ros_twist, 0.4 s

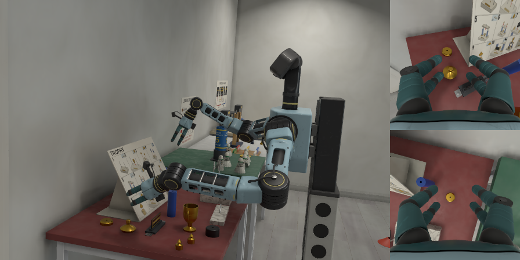R 625 -337 228, 41 11 -91, 23 -97 -2, 59, tips 19 -38 131, 19 38 131, -19 38 131, -19 -39 131. L 533 385 145, 73 -45 -52, -44 -89 14, 47, tips 19 32 130, 19 -31 131, -19 -31 131, -19 31 131. Base. Camera 12 1662 587, 25 -96 -14, -96 -26 6

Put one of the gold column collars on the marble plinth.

right_twist: {linear: {x: 0.000, y: 0.000, z: 0.000}, angular: {x: 0.00, y: 0.00, z: 0.00}}
right_gripper: {position: 0.060}
right_thumb: {thumb_x: 0.000, thumb_y: 0.000, thumb_z: 0.000}
right_index: {index_x: 0.000, index_y: 0.000, index_z: 0.000}
right_middle: {middle_x: 0.000, middle_y: 0.000, middle_z: 0.000}
right_ring: {ring_x: 0.000, ring_y: 0.000, ring_z: 0.000}
left_twist: {linear: {x: 0.209, y: -0.036, z: -0.109}, angular: {x: 0.16, y: 0.08, z: 0.29}}
left_gripper: {position: 0.060}
left_thumb: {thumb_x: 0.000, thumb_y: 0.015, thumb_z: 0.001}
left_index: {index_x: 0.000, index_y: -0.020, index_z: 0.003}
left_middle: {middle_x: 0.000, middle_y: -0.020, middle_z: 0.003}
left_ring: {ring_x: 0.000, ring_y: 0.020, ring_z: 0.003}
cmd_vel: {linear: {x: 0.000, y: 0.000}, angular: {z: 0.000}}
